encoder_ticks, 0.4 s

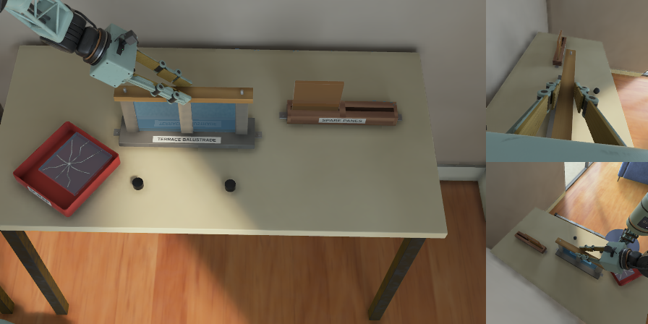R joints 8 44 109 -76 51 -35, 762 -363 206, 1 -76 -65, -100 -1 0, 36. Torso joints 161. Camera -313 -532 1614, 52 0 -85, 2 -100 1
2141,2550,3288,1184,2628,1645,36,161

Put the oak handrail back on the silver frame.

2142,2551,3287,1185,2627,1644,54,161
